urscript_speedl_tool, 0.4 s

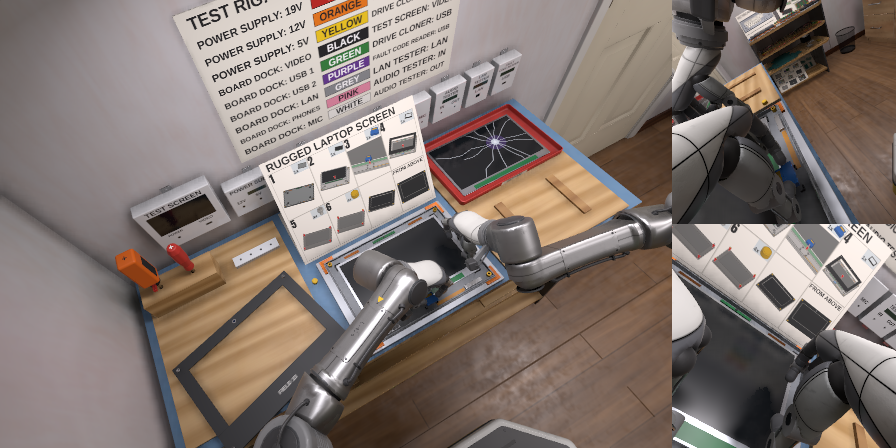R 212 872 459, -1 100 2, -43 -3 90, 27, tips 15 21 122, 17 81 124, 6 47 80, -11 43 72. L 136 892 332, 11 99 -11, -89 5 -46, 12, tips 16 -30 122, 18 -69 124, 7 -48 68, -11 -46 61. Base. Camera 1726, -9 85 53, 99 10 0

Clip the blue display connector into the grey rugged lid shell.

speedl(in_tool([0.000, 0.000, 0.000, 0.00, 0.00, 0.00]), a=5) # right
rq_move(190) # right
set_thumb([0.000, 0.000, 0.000]) # right
set_index([0.000, 0.000, 0.000]) # right
set_middle([0.000, 0.000, 0.000]) # right
set_ring([0.000, 0.000, 0.000]) # right
speedl(in_tool([-0.002, 0.000, 0.010, 0.00, 0.01, 0.00]), a=5) # left
rq_move(255) # left
set_thumb([-0.001, 0.009, 0.001]) # left
set_index([-0.001, -0.010, 0.004]) # left
set_middle([0.000, 0.000, 0.000]) # left
set_ring([0.000, -0.003, -0.003]) # left
set_base([0.000, 0.000, 0.000])
